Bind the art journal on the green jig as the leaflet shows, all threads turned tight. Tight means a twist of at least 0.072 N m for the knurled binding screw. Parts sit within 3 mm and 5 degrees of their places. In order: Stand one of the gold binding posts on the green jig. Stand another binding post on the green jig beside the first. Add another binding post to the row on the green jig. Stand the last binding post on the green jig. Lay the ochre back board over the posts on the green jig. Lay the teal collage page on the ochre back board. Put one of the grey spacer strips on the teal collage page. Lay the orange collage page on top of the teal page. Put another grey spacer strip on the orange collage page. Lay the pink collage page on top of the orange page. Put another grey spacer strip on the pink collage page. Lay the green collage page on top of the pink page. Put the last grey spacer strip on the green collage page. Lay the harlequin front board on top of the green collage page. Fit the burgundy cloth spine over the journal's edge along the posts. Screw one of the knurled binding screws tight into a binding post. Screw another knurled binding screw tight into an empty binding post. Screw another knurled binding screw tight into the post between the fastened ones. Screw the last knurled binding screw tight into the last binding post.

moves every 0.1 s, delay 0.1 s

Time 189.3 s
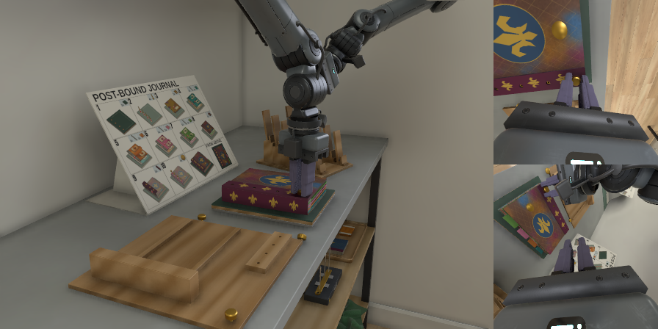C517 R528536512441554440465416459013e633471584 L527580472500600500566500425016e486458437

L500500501500556500510e502495505
L500500501500544500508e500498501
L500500500501530500500
L500500500501516500500
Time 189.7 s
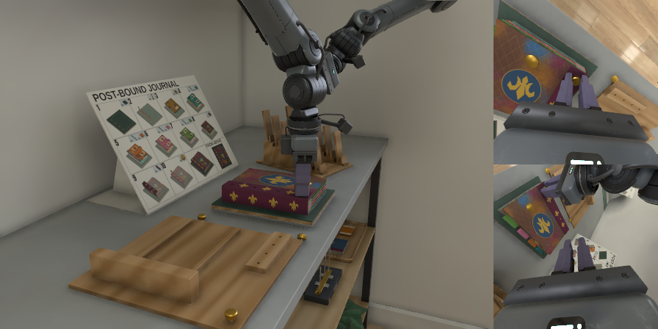C517 R528536512441554440465416459013e633471584 L527580472500600500492500400016e487458438

hold
L500500500
hold
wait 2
L500500500500486500500
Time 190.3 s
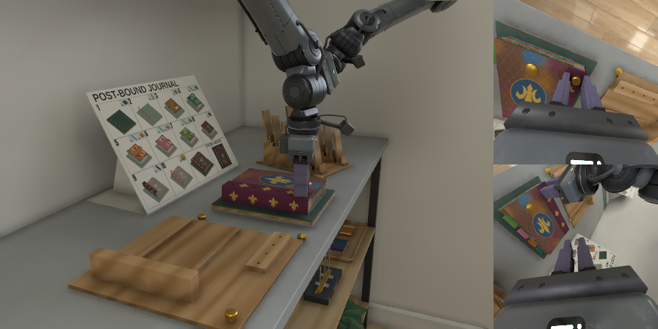C517 R528536512441554440465416459013e633471584 L527580473500600501478501403024e487457438

L500500500500471500500
L501500500500457500500e493527476
L500500500500447500500
L499501499499443500500
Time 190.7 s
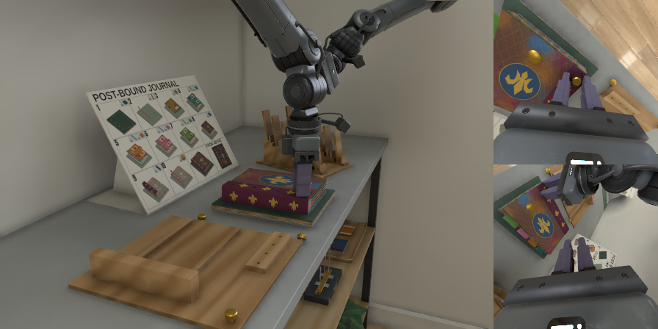C517 R528536512441554440465416459013e633471584 L527580473500600501518501402024e485463433

L500500501500442500500
L500500500500442500500
L500500499500442500500
L500500500500442500500
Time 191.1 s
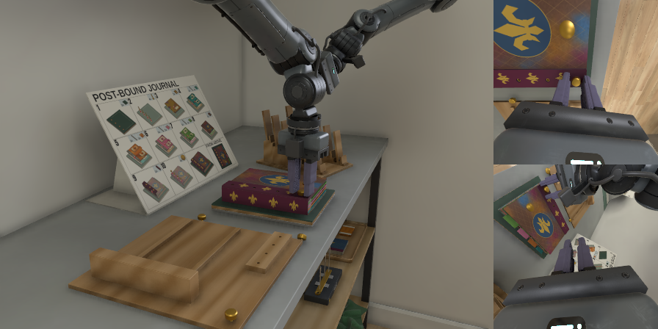C517 R528536512441554440465416459013e633471584 L527580473500600500588500452024e484473425

L500501500500442500500e502513491
L500501500500442500500
L500500501500442500500
L501500500500442500500
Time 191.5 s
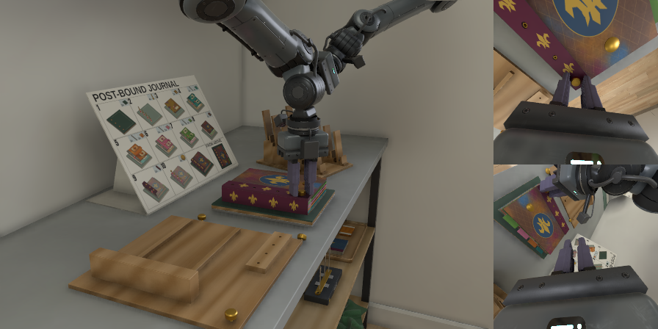C517 R528536512441554440465416459013e633471584 L527580472500600500592500539024e485480419

L500500500499442500500e505513493
L500500500499442500500e502504499
L500500501500442501500e500500501
L500500500500442501500e499497502
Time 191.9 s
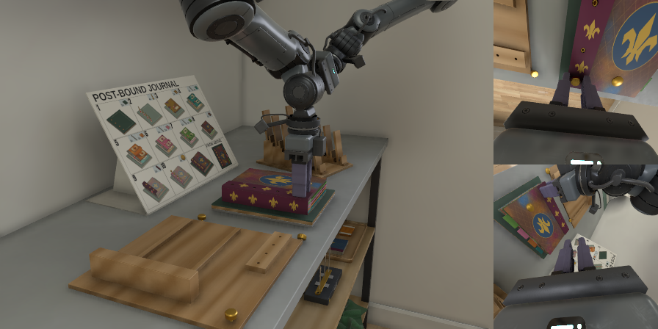C517 R528536512441554440465416459013e633471584 L527580472501600500527500596024e487485416

L500500500500442500500e500500500
L500500500500442499500e499499500
L500500500500442499500e500500500
L500499500500442500500e500500500
